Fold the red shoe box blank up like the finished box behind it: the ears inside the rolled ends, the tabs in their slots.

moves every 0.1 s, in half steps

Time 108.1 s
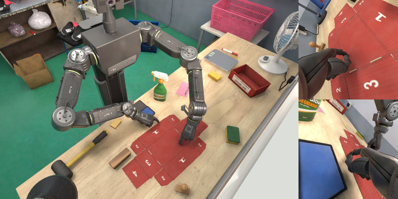C552 R500728383518598498598482490000t528565580i524592603m505534554r492532550l482531546e408664351 L551724360521598506556483581000t527434579i524409602m504466554r492468550l482468546e552656445

R502468499
R505468496i500501499 Li503505502
R507470492
R508472491
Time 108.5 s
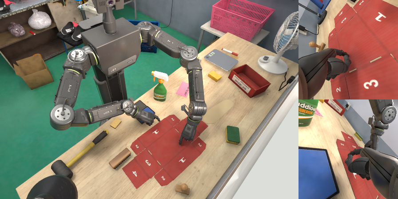C552 R501722382517598498598482489000t528565580i524592602m505534554r492532550l482531546e408660351 L551724360521598506556483581000t527434579i524408603m504466554r492468550l482468546e553656445

R507480492 Li503505501
Li503505501
Li503504501
Li503505501
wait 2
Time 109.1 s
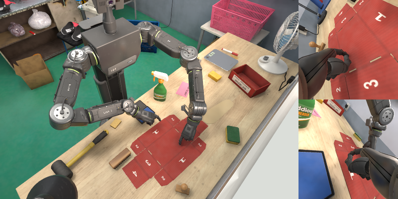C552 R502721381517598498598482489000t528565580i524593602m505534554r492532550l482531546e408658350 L551724360521598506556483581000t527434579i524408602m504466554r492468550l482468546e553656445

hold
Li502505502
R499500498
hold
Li502504501
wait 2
R487510516501500507500
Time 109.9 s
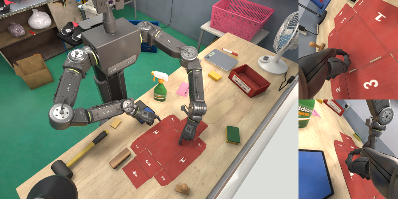C552 R502721381517598498598483489000t528565580i524593602m505534554r492532550l482531546e408658350 L551724360521598506556483581000t527434579i524408602m504466554r492468550l482468546e553656445

R477522529501500514500
R480538529502500516500 Li502505502
R488548517502500512500
R495544507
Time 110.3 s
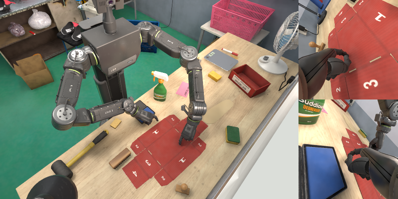C552 R498727385510600499599490489000t528565580i524593602m505534554r492532550l482531546e410660351 L551724360521598506556483581000t527434579i524408602m504466554r492468550l482468546e553656445

R500534500499500498500e505520503 Li503504502
R507522492498500488500
R512516486498502484500
R509512485497502487500i500499501
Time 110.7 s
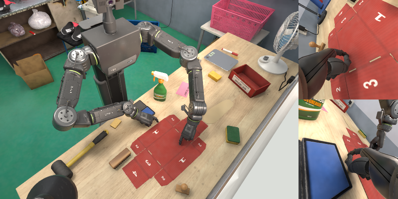C552 R499730384516599498598484489000t528565580i526591602m505534554r492532550l482531546e409664351 L551724360521598506556483581000t527434579i524408603m504466554r492468550l482468546e553656445

Ri499500501 Li503505501
Ri498501500
Ri498502499
R505506493500502503500i495503499 Li504503501
R503506495i495504499
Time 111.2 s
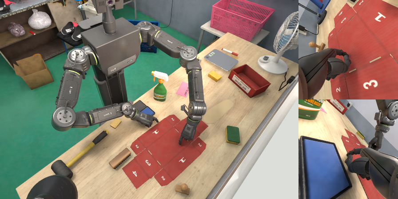C552 R500730384519598498598481490000t528565580i528589602m505534554r492532550l482531546e407666352 L551724360521598506556483581000t527434579i523408602m504466554r492468550l482468546e552656445

Ri494504499
hold
Ri495505499
R504502492
R504498492i494506498 Li505504501
R505496493
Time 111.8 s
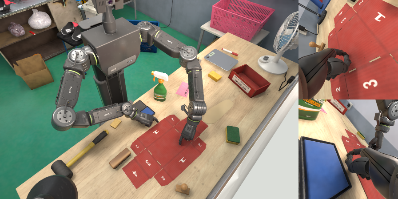C552 R500730384518598498598482490000t528565580i527589603m505534554r492532550l482531546e407665352 L551724360521598506556483581000t527434579i524408602m504466554r492468550l482468546e552656445

R505494493
R502492493i493508497
Ri493509497 Li504504501
Ri493510497
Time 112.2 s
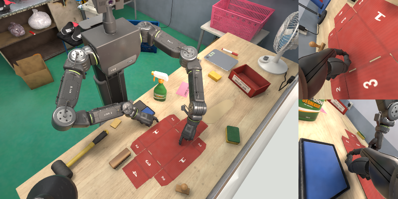C552 R500729384517598498598482491000t528565580i526589603m505534554r492532550l482531546e408664351 L551724360521598506556483581000t527434579i524407602m504466554r492468550l482468546e552656445

Ri492510496
Ri492509496
R504498492i491509496
Ri491511495
hold
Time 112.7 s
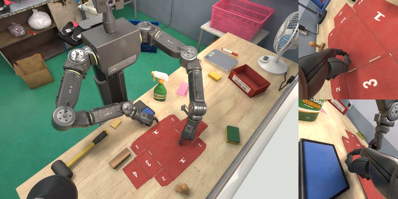C552 R500729384517598498598483491000t528565580i525589603m505534554r492532550l482531546e408664351 L551724360521598506556483581000t527434579i524407602m504466554r492468550l482468546e552656445

R504492492i491512495 Li505505501
R504486492
R504480492i491512495 Li505506502
R505480491i491513494 Li505506502
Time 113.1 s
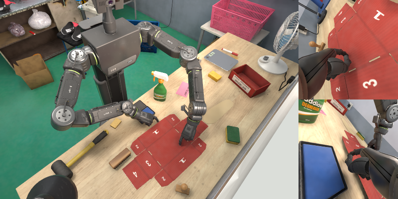C552 R500727384517598498598483491000t528565580i524590603m505534554r492532550l482531546e408663351 L551724360521597506556482581000t527434579i523407601m504466554r492468550l482468546e552656445

R506478488i492513494
R507478487
R509478485i492513494 Li506507502
R512478486
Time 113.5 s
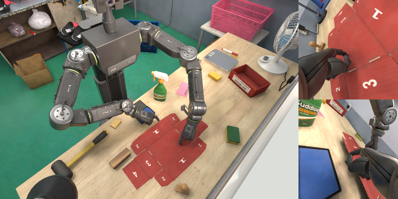C552 R500723383518598498598482491000t528565580i524593602m505534554r492532550l482531546e407660351 L551724360521597506555482581000t527434579i523407601m504466554r492468550l482468546e552656445

R513480484i492512494
R513480484e510478497
R512488486i493511494
hold
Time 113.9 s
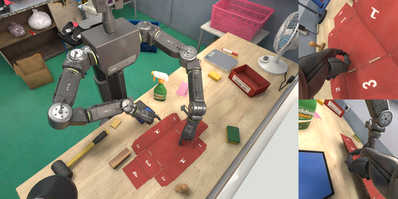C552 R501720382519598498598481491000t528565580i522595601m505534554r492532550l482531546e408657350 L551724360521597507555482581000t527434579i523407601m504466554r492468550l482468546e552656445

Ri494509495 Li507507502
Ri495507495
Ri495506496
Li507507502
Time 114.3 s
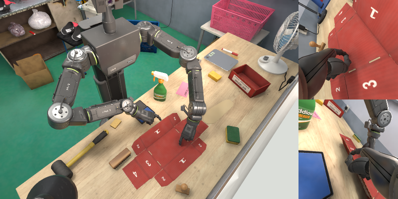C552 R501719381519598498598481491000t528565580i522597599m505534554r492532550l482531546e408657350 L551724360521597506555482581000t527434579i523407602m504466554r492468550l482468546e552656445

R498506501i496507496
R490508513501504507500
R483518521i497505497
R483532521i498503499 Li507507502
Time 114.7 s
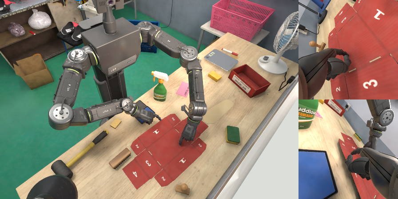C552 R500721383517598498598483489000t528565580i519602596m505534554r492532550l482531546e407658350 L551724359521598506555483581000t527434579i525408602m504466554r492468550l482468546e552656445

R487544516i504492505 L496516508
R492552509i505490505
R497544502501500502500 Li505508503
R500528500
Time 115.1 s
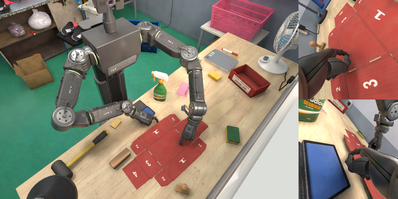C552 R499729384516599498598484489000t528565580i523593601m505534554r492532550l482531546e407664351 L551724359521598506555483581000t527434579i525408602m504466554r492468550l482468546e553656445

R505512496i501498501
R510502490 Li505509502
R514490486500508500500 Li505508502
R515472490499522498500e519494498 Li504509502
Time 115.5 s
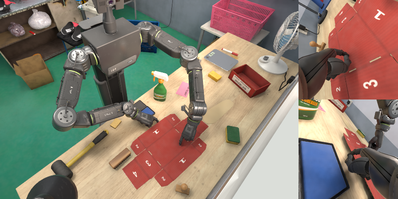C552 R500729383516599498598484487000t528565580i526590603m505534554r492532550l482531546e408664352 L551724359521598506555483582000t527434579i525408603m504466554r492468550l482468546e553656445

R518456494499534498500 Li504508502
R524448491499544498500i498503499
R533446481499546498500i498504499 Li506506501
R547448466499544498500i498505498
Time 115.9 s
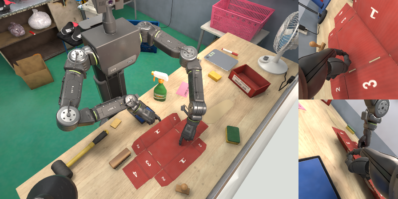C552 R504720382516598494592482465000t528565580i527589603m505534554r492532550l482531546e413664351 L551724360521598506555483582000t527434579i524407602m504466554r492468550l482468546e552656445

R559458448500536500500i497506498
R567474434i497505498e546480500 Li506507502
R567494427500510500500i497504499e540484502
R564518423e537496504
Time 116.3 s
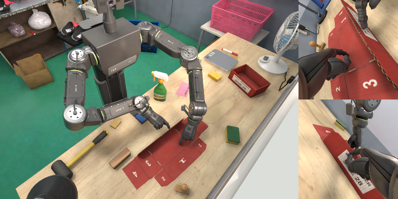C552 R515717370515599492587483454000t528565580i524592602m505534554r492532550l482531546e421661351 L551724360521598506556483581000t527434579i525407602m504466554r492468550l482468546e553656445

R550528437 Li505508502
R529522462i499504498
Ri499502499
R502504493 Li504508502
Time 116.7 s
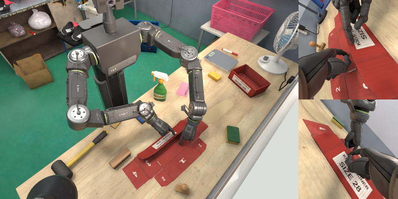C552 R520720364516598492587482454000t528565580i524592602m505534554r492532550l482531546e424662352 L551724360521598506555483581000t527434579i524407602m504466554r492468550l482468546e553656445

Ri499503498
hold
R499498498
R491470495
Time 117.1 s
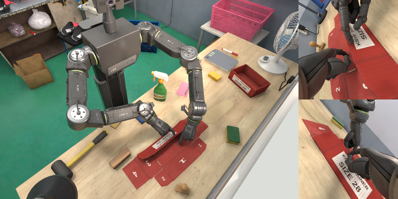C552 R520719364516598492587482454000t528565580i524592601m505534554r492532550l482531546e424662352 L551724360521598506556483581000t527434579i524407601m504466554r492468550l482468546e552656445

R477440487501498502500i498504499 Li505509503
R452424472501488504500i499504499
R426426459501476504500i500500501e409434488 Li504509503
R405442445502466506500i501497502e383432494
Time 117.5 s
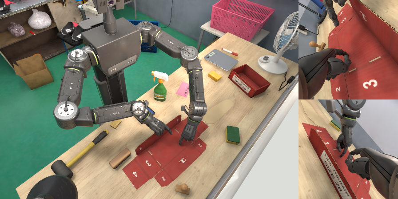C552 R514709360515599492590483459000t528565580i523597600m505534554r492532550l482531546e415654350 L551724359521598506556483581000t527434579i525407602m504466554r492468550l482468546e553656445

R390456439502460506500i501496502 L495512507
R382472435502460503500i501497501 L496498508
R379484435501460502500 L496482511505504493500e500474497
R378494436502464499500 L490474526499508486500i503507502e516456518
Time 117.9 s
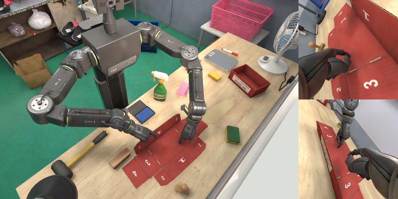C552 R492704347513599497598486483000t528565580i524592602m505534554r492532550l482531546e393646352 L551723360523597507556481580000t527434579i528415604m504466554r492468550l482468546e553655445

R382498441500466500500 L480472542491512479500i500502501e531444536
R416498462500478500500 L469478558486514476500i497494498
R455498482500488500500 L464488564483514475500i496493498
L463504560486512483500i497494498
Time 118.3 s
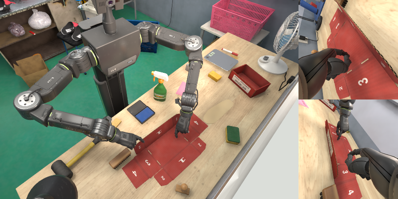C552 R479704340514599499599486495000t528565580i524592602m505534554r492532550l482531546e380646357 L546720369537593497559479578000t527434579i525410603m504466554r492468550l482468546e558645453

L466520550
L479528535
L491528520
R498500504 L499526511
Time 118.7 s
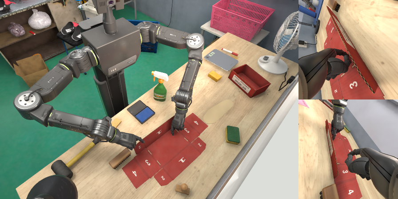C552 R479704340514599499599486495000t528565580i524592602m505534554r492532550l482531546e380646357 L543723374538592493561480577000t527434579i523408602m504466554r492468550l482468546e560643456

L502526509502500499500
hold
L505524503i503501500
Li505501500
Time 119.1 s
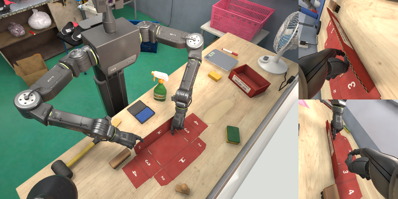C552 R479704341514599499599486496000t528565580i524592602m505534554r492532550l482531546e380646357 L543724374537593491561483577000t527434579i520406601m504466554r492468550l482468546e561644457

Li505502501
Li506502501
Li506503501
R492500503501498507500 L503520500i507503501
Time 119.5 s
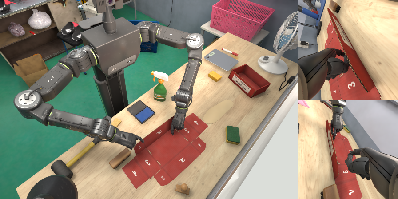C552 R479704341514599499599486496000t528565580i524592602m505534554r492532550l482531546e380646357 L543724374536593491562484577000t527434579i521406601m504466554r492468550l482468546e561645458

R478498507502498522500
R464498513501496537500 Li506503502
R456498515502496544500 Li506504502
R453510514500496546500 Li507503501
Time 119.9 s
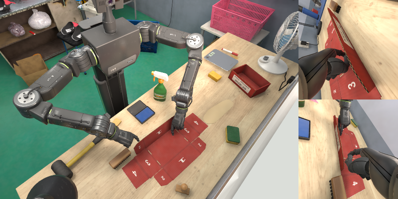C552 R472704343494600500600506498000t528565580i524592602m505534554r492532550l482531546e380644356 L543724374536593491561484577000t527434579i521407602m504466554r492468550l482468546e561645457

R452526513501496543500
R461548508502498534500 Li508503501
R478568502 Li508504501
R499582496e528518488
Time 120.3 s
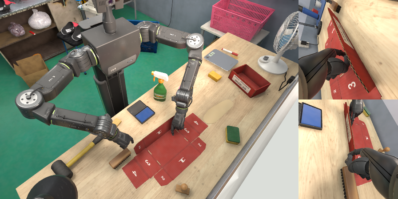C552 R466710344477597500597523499000t528565580i524592602m505534554r492532550l482531546e383644355 L543724374536593491561484577000t527434579i522407602m504466554r492468550l482468546e561645457

R518588496e543520484 Li509504501
R528568480499496498500 Li509504501
R531532455499492496500 Li509504501
R539500436500488490500
